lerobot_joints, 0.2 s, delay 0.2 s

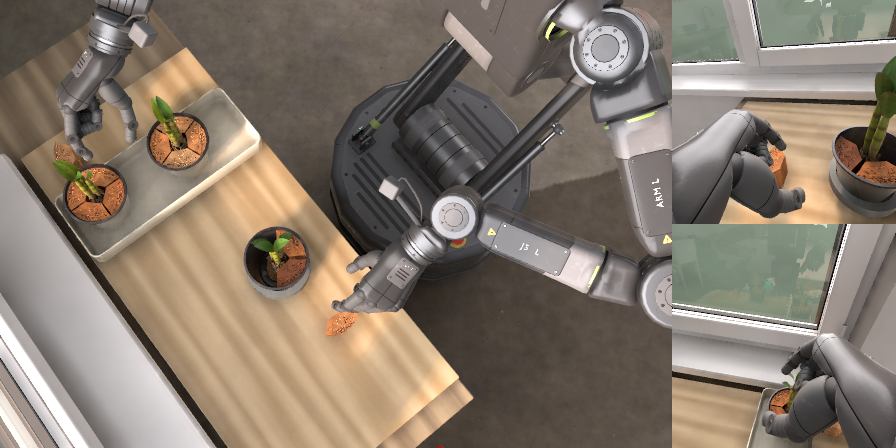R joints 75 46 -64 96 55 -53 69, 619 -146 257, 22 52 -83, 98 -15 16, 32, tips 16 14 124, 15 79 125, 6 43 74, -10 40 66, -21 39 60. L joints 47 64 -70 131 6 -65 118, 461 210 111, 41 -39 -83, -85 -49 -19, 32, tips 15 -14 124, 15 -79 125, 6 -44 75, -10 -40 66, -21 -39 60. Torso joints 289. Base. Camera 617 386 1239, -18 -23 -96, -78 62 0
{"right_j1.pos": 75.0, "right_j2.pos": 45.6, "right_j3.pos": -64.2, "right_j4.pos": 96.1, "right_j5.pos": 54.8, "right_j6.pos": -53.2, "right_j7.pos": 69.3, "right_grip.pos": 34, "right_thumb_x.pos": 15.6, "right_thumb_y.pos": 13.9, "right_thumb_z.pos": 124.0, "right_index_x.pos": 15.1, "right_index_y.pos": 78.9, "right_index_z.pos": 125.3, "right_middle_x.pos": 6.4, "right_middle_y.pos": 43.4, "right_middle_z.pos": 74.2, "right_ring_x.pos": -9.8, "right_ring_y.pos": 39.9, "right_ring_z.pos": 66.0, "right_little_x.pos": -21.2, "right_little_y.pos": 39.4, "right_little_z.pos": 59.6, "left_j1.pos": 46.7, "left_j2.pos": 63.8, "left_j3.pos": -70.2, "left_j4.pos": 130.5, "left_j5.pos": 5.6, "left_j6.pos": -65.5, "left_j7.pos": 117.7, "left_grip.pos": 34, "left_thumb_x.pos": 14.9, "left_thumb_y.pos": -14.1, "left_thumb_z.pos": 124.5, "left_index_x.pos": 14.8, "left_index_y.pos": -79.3, "left_index_z.pos": 125.4, "left_middle_x.pos": 6.3, "left_middle_y.pos": -43.7, "left_middle_z.pos": 74.7, "left_ring_x.pos": -10.4, "left_ring_y.pos": -40.1, "left_ring_z.pos": 66.3, "left_little_x.pos": -20.9, "left_little_y.pos": -39.0, "left_little_z.pos": 59.6, "t1.pos": 289.0, "forward.pos": 0.0, "left.pos": 0.0, "turn_left.pos": 0.0}

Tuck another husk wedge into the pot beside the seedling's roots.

{"right_j1.pos": 70.2, "right_j2.pos": 52.8, "right_j3.pos": -61.2, "right_j4.pos": 86.7, "right_j5.pos": 71.9, "right_j6.pos": -44.0, "right_j7.pos": 54.0, "right_grip.pos": 34, "right_thumb_x.pos": 15.5, "right_thumb_y.pos": 13.9, "right_thumb_z.pos": 124.0, "right_index_x.pos": 15.2, "right_index_y.pos": 79.1, "right_index_z.pos": 125.3, "right_middle_x.pos": 6.4, "right_middle_y.pos": 43.5, "right_middle_z.pos": 74.3, "right_ring_x.pos": -9.8, "right_ring_y.pos": 39.9, "right_ring_z.pos": 66.1, "right_little_x.pos": -20.9, "right_little_y.pos": 39.4, "right_little_z.pos": 59.7, "left_j1.pos": 44.6, "left_j2.pos": 60.2, "left_j3.pos": -68.1, "left_j4.pos": 130.4, "left_j5.pos": 4.5, "left_j6.pos": -76.9, "left_j7.pos": 131.8, "left_grip.pos": 33, "left_thumb_x.pos": 14.9, "left_thumb_y.pos": -13.9, "left_thumb_z.pos": 124.5, "left_index_x.pos": 14.8, "left_index_y.pos": -79.5, "left_index_z.pos": 125.5, "left_middle_x.pos": 6.3, "left_middle_y.pos": -43.8, "left_middle_z.pos": 74.8, "left_ring_x.pos": -10.1, "left_ring_y.pos": -40.2, "left_ring_z.pos": 66.9, "left_little_x.pos": -20.6, "left_little_y.pos": -38.6, "left_little_z.pos": 59.2, "t1.pos": 288.4, "forward.pos": -0.1, "left.pos": 0.1, "turn_left.pos": 0.0}
